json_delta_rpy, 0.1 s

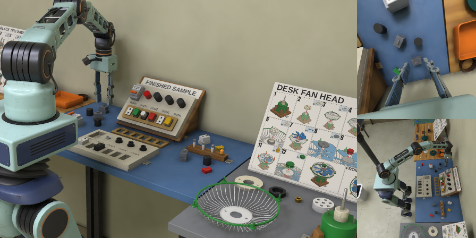R 649 284 61, 0 0 -100, -1 100 0, 46. Base. Camera -805 -987 704, 79 50 -35, 54 -84 5

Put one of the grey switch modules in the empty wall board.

{"arm": {"position": {"x": -0.1, "y": 0.0, "z": -6.6}, "rotation": {"roll": 0.0, "pitch": 0.0, "yaw": 0.3}}}
